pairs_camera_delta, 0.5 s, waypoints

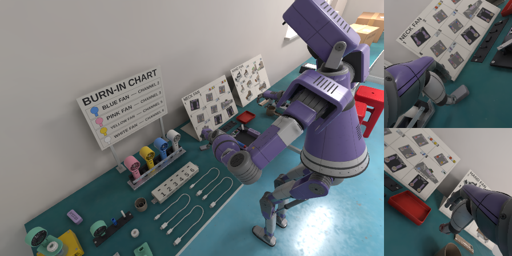R 490 -169 1375, -18 50 85, -71 -66 23, 45, tips 15 16 124, 24 77 126, 6 77 126, -10 40 66. L 85 84 1183, -19 62 76, 29 78 -56, 42, tips 15 -19 124, 24 -75 125, 6 -75 125, -10 -40 66. Base. Camera 899, -5 -76 -65

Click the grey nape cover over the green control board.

R: position x=-1 y=+0 z=+0 rotation rx=+0.0 ry=+0.0 rz=+0.0 grip=+1 thumb thumb_x=+0 thumb_y=+0 thumb_z=+0 index index_x=+0 index_y=+0 index_z=+0 middle middle_x=+0 middle_y=+0 middle_z=+0 ring ring_x=+0 ring_y=+0 ring_z=+0 | L: position x=-7 y=+32 z=+36 rotation rx=-10.3 ry=+8.7 rz=-11.0 grip=+1 thumb thumb_x=+0 thumb_y=+0 thumb_z=+0 index index_x=+1 index_y=+0 index_z=+0 middle middle_x=+0 middle_y=+0 middle_z=+0 ring ring_x=+0 ring_y=+0 ring_z=+0 | base forward=+0 left=+0 turn_left=+0.0
